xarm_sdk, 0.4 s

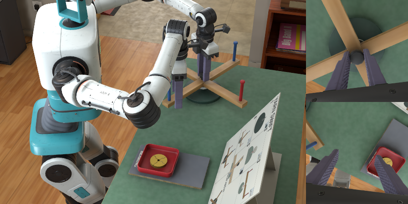R 394 -212 192, 0 0 -100, -6 -100 0, 80. L 539 39 84, 0 0 -100, 33 -94 0, 30. Base. Camera 196 -1440 1183, 7 77 -63, 99 -12 -3
right.set_servo_cartesian([394.0, -211.6, 192.1, -179.9, 0.0, -3.2])
right.set_gripper_position(533)
left.set_servo_cartesian([538.9, 39.0, 83.9, -179.9, -0.3, 19.3])
left.set_gripper_position(196)
base.move(0.0, 0.0, 0.0)

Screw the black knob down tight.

right.set_servo_cartesian([393.9, -211.5, 191.9, -179.9, 0.0, -3.2])
left.set_servo_cartesian([539.0, 38.8, 84.1, -179.5, 0.0, -33.0])
left.set_gripper_position(131)
